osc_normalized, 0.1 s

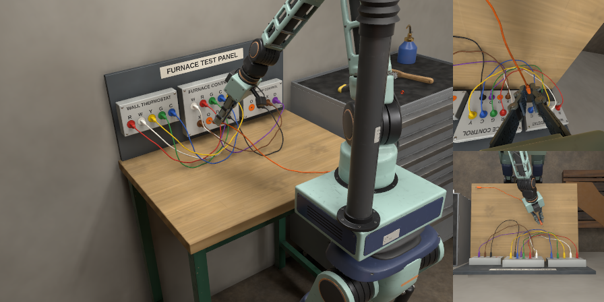R 528 120 188, 51 26 -82, -45 89 1, 11. Base. Camera -622 742 785, 77 -42 -48, -51 -86 -6

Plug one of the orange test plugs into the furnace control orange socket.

[0.121, -0.067, 0.015, 0.000, 0.004, -0.114, 1.00, 0.000, 0.000, 0.000]
